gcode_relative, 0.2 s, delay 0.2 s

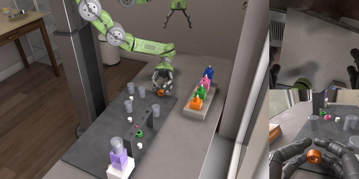R 442 -213 799, 10 -94 -34, -99 -10 0, 2, tips 18 -11 144, 18 8 143, -18 20 147, -18 -21 147. L 427 233 944, 3 -17 -99, 99 17 0, 126, tips 18 74 147, 18 -74 147, -18 -74 147, -18 74 147. Base. Camera 662 -1070 1453, -31 74 -59, 94 34 -6

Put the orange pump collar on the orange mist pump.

T1 G91 G1 X16.4 Y-1.0 Z20.3 A7.6 B0.7 C-1.5 S0.0
T1 M100 (thumb) 0.0 5.4 -2.7
T1 M100 (index) 0.0 -8.2 -4.4
T1 M100 (middle) 0.0 -9.0 -3.9
T1 M100 (ring) 0.0 8.7 -4.7
T2 G91 G1 X-0.3 Y0.1 Z0.1
